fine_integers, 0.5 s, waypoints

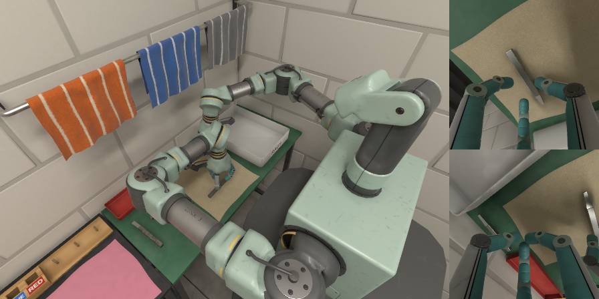R 567 -145 917, 16 0 -99, -47 88 -7, 7, tips 0 -14 142, 9 5 141, -9 5 141. L 434 -56 872, 0 0 -100, 100 0 0, 40, tips 0 28 146, 24 -14 146, -24 -14 146. Base. Camera 49 362 1625, 45 -53 -72, -78 -62 -3
56739,-14549,91676,-7277,28949,-528,686,0,-1422,14206,872,474,14059,-876,513,14055,43355,-5582,87220,-22201,-22222,53,3982,0,2809,14636,2392,-1413,14602,-2390,-1430,14628,0,0,0

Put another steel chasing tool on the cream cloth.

60149,-13895,87463,-7211,28629,-655,3193,0,-2425,14617,2057,1236,14643,-2060,1244,14641,47204,2972,88736,-22472,-21932,-52,3940,0,2809,14630,2397,-1429,14596,-2372,-1480,14609,1,-2,2
